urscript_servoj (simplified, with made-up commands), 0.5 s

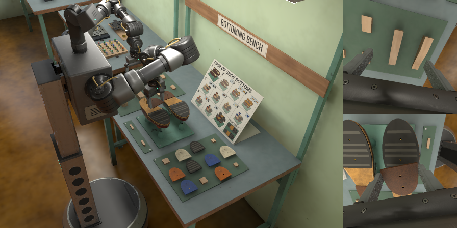R joints 110 3 -111 128 -66 2 107, 372 -70 217, 6 -4 -100, -96 -27 -4, 73. L joints 104 41 -115 132 -71 -2 -89, 402 268 191, 0 0 -100, -100 -4 0, 108. Torso joints 838. Base. Camera -173 -1308 1315, 34 67 -66, 89 -45 0
right: servoj([1.9128, 0.0575, -1.9452, 2.2424, -1.1538, 0.0342, 1.8634])
right: rq_move(86)
left: servoj([1.8164, 0.7118, -2.0068, 2.2969, -1.2466, -0.0385, -1.5584])
left: rq_move(5)
set_torso([0.838])
set_base([0.000, 0.000, 0.0000])

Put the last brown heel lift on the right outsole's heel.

right: servoj([1.7768, -0.1653, -1.9222, 1.9452, -1.1415, 0.0494, 2.0239])
right: rq_move(92)
left: servoj([1.8202, 0.7113, -2.0051, 2.2990, -1.2477, -0.0344, -1.5557])
set_torso([0.837])
